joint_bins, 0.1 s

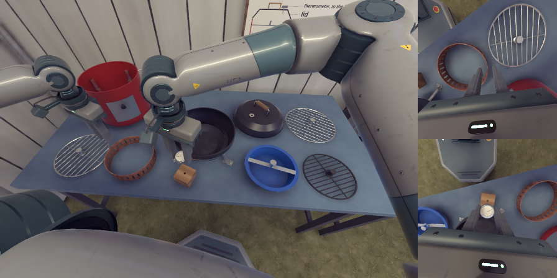R joints 102 -10 -94 109 -81 80 -53, 356 180 152, 0 0 -100, 16 99 0, 40. L joints 127 92 -129 128 87 -89 25, 384 503 98, 0 0 -100, 18 98 0, 30. Torso joints 582. Camera 126 25 580, 59 17 -79, 28 -96 0

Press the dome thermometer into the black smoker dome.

133 134 132 125 134 132 124 61 128 128 128 128 128 128 128 60 128
